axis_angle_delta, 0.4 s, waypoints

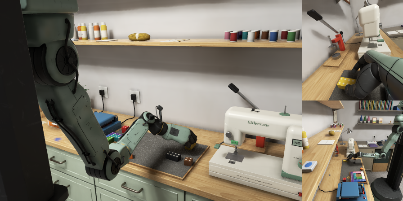R 734 -214 69, 71 -19 -68, -25 -97 2, 25, tips 19 25 149, 20 87 150, 8 52 89, -13 49 79. Base. Camera -400 -419 632, 90 31 -29, 31 -95 -4

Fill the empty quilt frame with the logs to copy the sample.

position: 1.9 -0.4 -1.7; rotation: 0.47 0.85 0.23 0.5; gripper: 2.1; thumb: 0.1 0.4 -0.1; index: 0.1 -0.5 -0.1; middle: 0.0 0.0 -0.1; ring: 0.0 -0.1 -0.1
base: 0.0 0.0 0.0
